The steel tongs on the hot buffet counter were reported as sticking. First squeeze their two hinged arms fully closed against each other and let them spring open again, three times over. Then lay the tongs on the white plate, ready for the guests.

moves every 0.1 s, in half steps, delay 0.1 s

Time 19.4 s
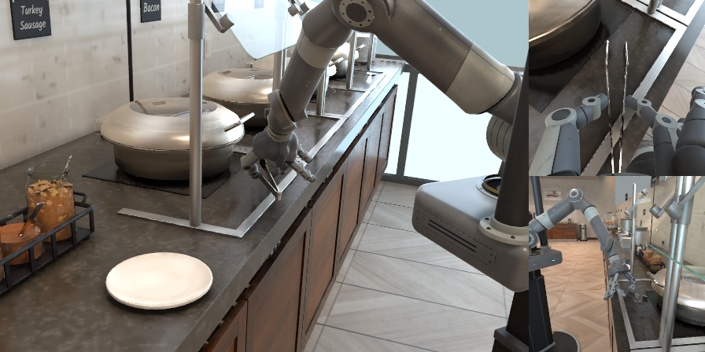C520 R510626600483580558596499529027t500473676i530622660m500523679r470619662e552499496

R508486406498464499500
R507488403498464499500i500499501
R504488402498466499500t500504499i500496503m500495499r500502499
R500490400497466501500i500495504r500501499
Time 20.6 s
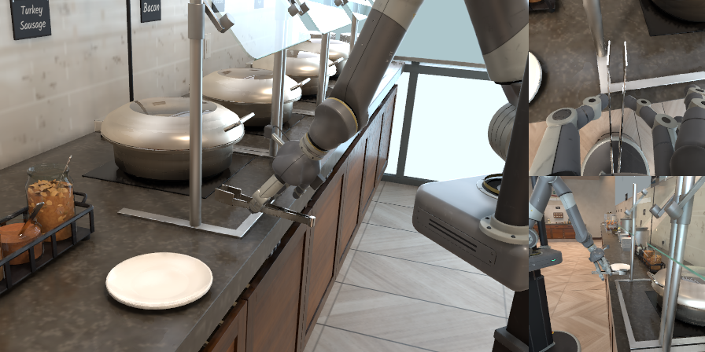C520 R505620532447580528546498589025t500474676i530615665m500522679r470615664e582476496

R458500408497470501500i500504497r500504497
R453502410498470499500i500504497r500503498
R444502410498470499500r500502498
R438504416498472499500r500505496
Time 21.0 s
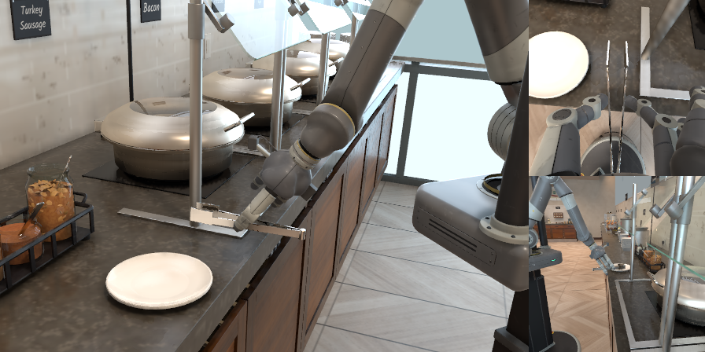C520 R495620511443581515524499597026t500473676i530620661m500523679r470617663e580477493

R435508424498472499500i500501499
R426510428497474501500i500501499
R421514435497476501500r500503497
R423518444500478500500i500501499
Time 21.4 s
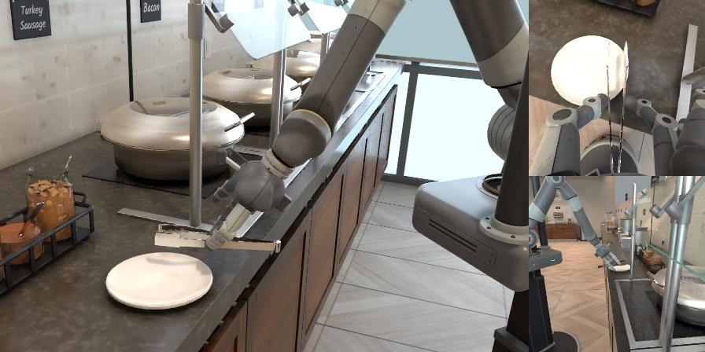C520 R477623492441581501501500600026t500473676i530622659m500523678r470622660e570483493

R426520455500480500500
R436522467499484502500
R448524479497490501500m500498499
R465524490497494501500
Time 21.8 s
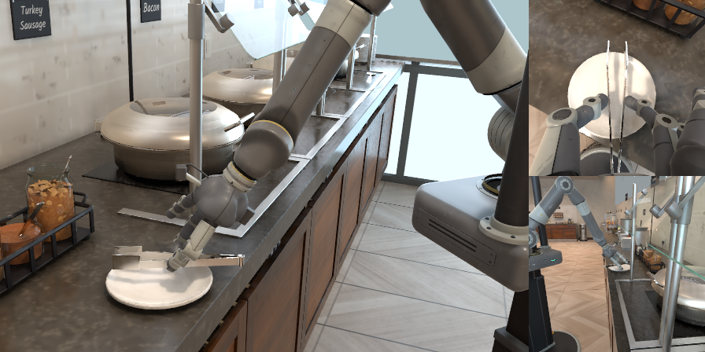C520 R464628484442581494490500599026t500473676i530622659m500523678r470619662e560491495

R480522495499496502500
R492514498m500497499
Rt500502499i500499501m500495499r500503497
Rt500503499i500497503m500495499r500502498
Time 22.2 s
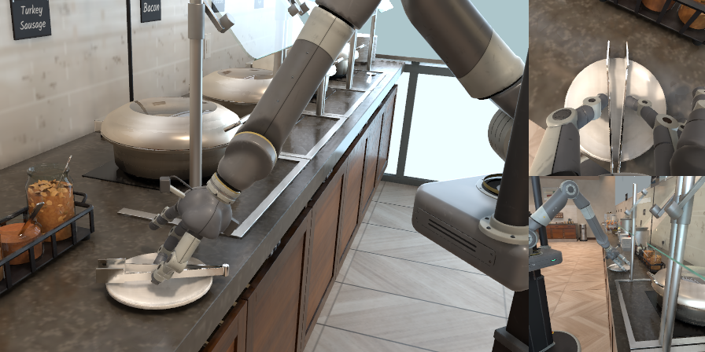C520 R460631483442581492487500599027t500473676i530622659m500523678r470619662e556494497

Ri500495504r500501499
Ri500495504
R502502501t500502499m500497499
Rt500501500i500501499m500499500r500502499
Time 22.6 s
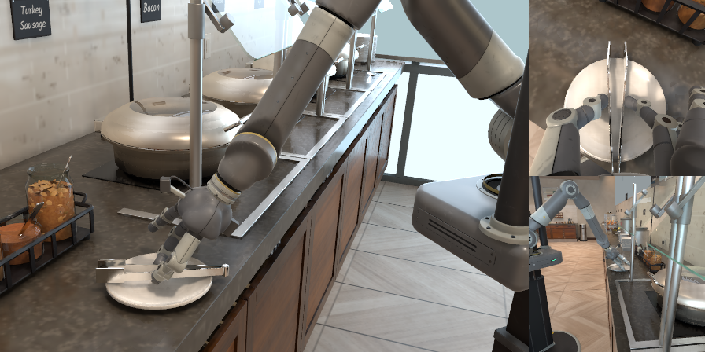C520 R460631483441581492487500599025t500474676i530617663m500522678r470617664e556494497

R500500500t500499500i500503498m500501500r500501499
Rt500498500m500502500
Rt500496500m500503500
Rt500496500m500504500
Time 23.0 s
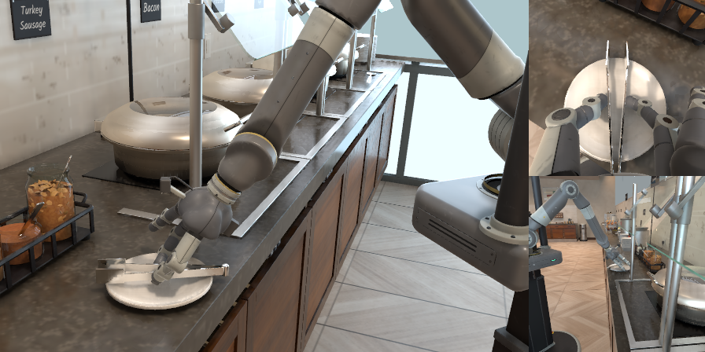C520 R460631483441581492487500599030t500471676i530620661m500525678r470618663e556494497

Rt500490500i500501499m500510500r500503498
Rt500481499i500503497m500519499r500505496
Rt500478499m500522499r500505496
Rt500487499i500503497m500513499r500503497
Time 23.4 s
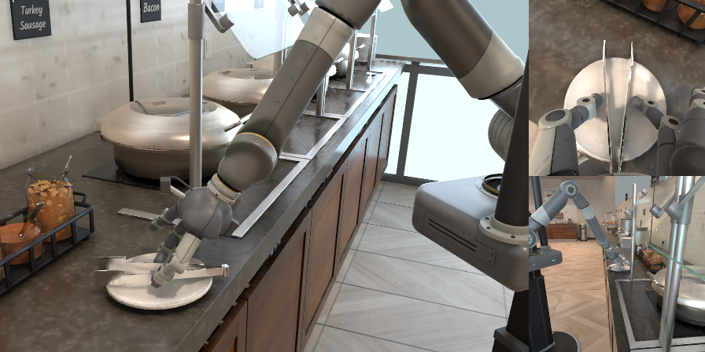C520 R460632483441581492487500599068t500453676i530623659m500545678r470623659e556494497

Rt500496500i500502498m500504500r500502498
hold
Ri500501499r500504496
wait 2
Rr500503497
hold
R502490501
